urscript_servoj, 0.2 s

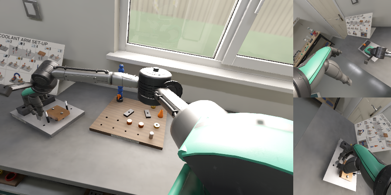R joints 95 39 -89 76 68 -55 33, 686 -171 96, -1 1 -100, 98 18 0, 10, tips 15 34 125, 24 59 125, 6 60 125, -11 43 56, -22 42 51. L joints 122 -4 -49 55 51 -112 45, 556 -38 488, 0 0 -100, -100 0 0, 96, tips 15 12 123, 21 -106 124, 4 -106 125, -13 -107 122, -28 -104 102. Torso joints 198. Base. Head -53 26. Camera 136 -73 486, 45 -72 -53, -79 -60 15
servoj([1.6591, 0.6736, -1.5455, 1.3184, 1.1844, -0.9534, 0.5771]) # right
rq_move(227) # right
set_thumb([0.015, 0.034, 0.125]) # right
set_index([0.024, 0.059, 0.125]) # right
set_middle([0.006, 0.060, 0.125]) # right
set_ring([-0.011, 0.043, 0.056]) # right
set_little([-0.022, 0.042, 0.051]) # right
servoj([2.1298, -0.0656, -0.8553, 0.9533, 0.8828, -1.9528, 0.7807]) # left
rq_move(0) # left
set_thumb([0.015, 0.012, 0.123]) # left
set_index([0.021, -0.106, 0.124]) # left
set_middle([0.004, -0.106, 0.125]) # left
set_ring([-0.013, -0.107, 0.122]) # left
set_little([-0.028, -0.104, 0.102]) # left
set_torso([0.198])
set_base([0.000, 0.000, 0.0000])
set_head([-0.9318, 0.4597])

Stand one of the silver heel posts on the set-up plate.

servoj([1.6275, 0.6691, -1.5524, 1.3069, 1.1551, -0.9170, 0.5872]) # right
rq_move(255) # right
set_thumb([0.016, 0.043, 0.121]) # right
set_index([0.023, 0.055, 0.124]) # right
set_middle([0.006, 0.056, 0.123]) # right
servoj([2.1291, -0.0642, -0.8548, 0.9559, 0.8833, -1.9537, 0.7816]) # left
set_base([0.000, 0.000, 0.0003])
